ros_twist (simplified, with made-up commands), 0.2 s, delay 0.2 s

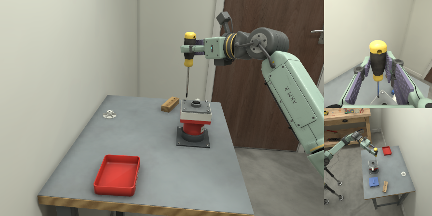R 779 -247 305, 52 -83 -22, -85 -53 0, 32. Base. Camera 942 513 473, -10 -90 -43, -100 9 4

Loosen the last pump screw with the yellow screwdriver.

twist: {linear: {x: 0.005, y: -0.036, z: -0.004}, angular: {x: -0.03, y: -0.02, z: -1.34}}
gripper: {position: 0.000}
cmd_vel: {linear: {x: 0.000, y: 0.000}, angular: {z: 0.00}}
